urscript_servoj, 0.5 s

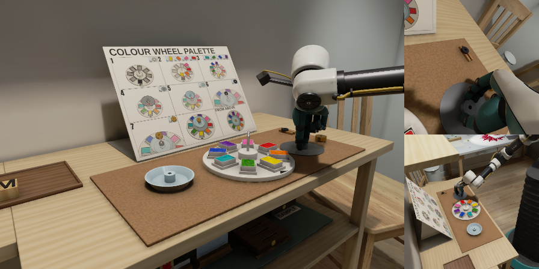R joints -10 42 92 5 -84 97, 318 -571 23, 0 0 -100, 0 -100 0, 24, tips 15 28 125, 24 65 125, 6 69 126, -10 40 66, -21 39 60. Torso joints 386. Base. Camera 236 162 256, 43 -86 -29, -89 -45 -1
servoj([-0.1667, 0.7368, 1.6115, 0.0818, -1.4601, 1.6844])
rq_move(191)
set_thumb([0.015, 0.028, 0.125])
set_index([0.024, 0.065, 0.125])
set_middle([0.006, 0.069, 0.126])
set_ring([-0.010, 0.040, 0.066])
set_little([-0.021, 0.039, 0.060])
set_torso([0.386])
set_base([0.000, 0.000, 0.0000])

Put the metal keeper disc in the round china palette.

servoj([-0.1683, 0.7350, 1.6116, 0.0790, -1.4613, 1.6855])
rq_move(240)
set_thumb([0.016, 0.043, 0.120])
set_index([0.022, 0.055, 0.123])
set_middle([0.006, 0.061, 0.123])
set_ring([-0.010, 0.040, 0.061])
set_little([-0.020, 0.040, 0.055])
